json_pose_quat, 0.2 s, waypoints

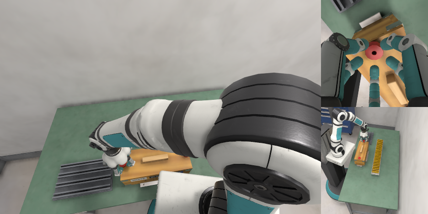R 196 390 174, 0 0 -100, 42 -91 0, 42, tips 0 -29 147, 27 -9 146, 17 23 146, -17 23 147, -28 -9 147. Base. Camera 15 198 826, 61 7 -79, 12 -99 0
{"arm": {"position": [0.196, 0.390, 0.174], "rotation": [0.001, -0.976, -0.217, 0.000], "gripper": 0.042, "thumb": [0.000, -0.029, 0.147], "index": [0.027, -0.009, 0.146], "middle": [0.017, 0.023, 0.146], "ring": [-0.017, 0.023, 0.147], "little": [-0.028, -0.009, 0.147]}, "base": [0.000, 0.000, 0.000]}

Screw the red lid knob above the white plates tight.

{"arm": {"position": [0.195, 0.387, 0.216], "rotation": [0.000, -0.976, -0.217, 0.000], "gripper": 0.045, "thumb": [0.000, -0.032, 0.147], "index": [0.030, -0.010, 0.146], "middle": [0.018, 0.026, 0.146], "ring": [-0.019, 0.025, 0.147], "little": [-0.030, -0.010, 0.147]}}
